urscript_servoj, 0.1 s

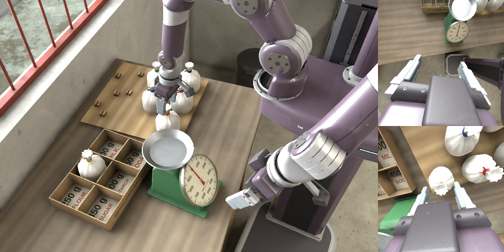R joints 92 37 41 94 -1 0 0, 48 -551 945, -1 -14 -99, -100 3 0, 63. L joints -33 31 4 98 39 44 -97, 391 -148 1198, -10 -46 -88, -98 21 0, 94. Torso joints 883. Base. Camera 819 -62 1862, -59 -31 -75, -46 89 -1
servoj([1.6054, 0.6509, 0.7181, 1.6337, -0.0090, -0.0004, 0.0082]) # right
rq_move(85) # right
servoj([-0.5827, 0.5335, 0.0719, 1.7098, 0.6886, 0.7636, -1.6929]) # left
rq_move(0) # left
set_torso([0.883])
set_base([0.000, 0.000, 0.0000])

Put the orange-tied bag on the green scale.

servoj([1.6078, 0.7247, 0.6893, 1.6311, -0.0861, -0.0528, 0.0835]) # right
rq_move(193) # right
servoj([-0.5810, 0.5333, 0.0741, 1.7105, 0.6898, 0.7636, -1.6963]) # left
set_base([0.000, 0.000, -0.0006])
